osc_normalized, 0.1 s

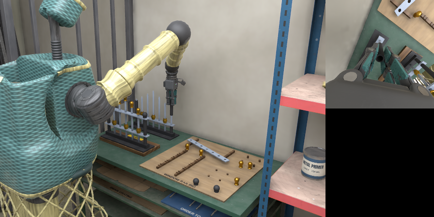R 820 35 238, 0 1 -100, -95 -32 -1, 17. Base. Camera -709 -1331 915, 69 65 -33, 69 -73 0

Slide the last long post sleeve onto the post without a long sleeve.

[-0.007, 0.002, -0.099, 0.000, 0.000, 0.000, 1.00, 0.000, 0.000, 0.000]
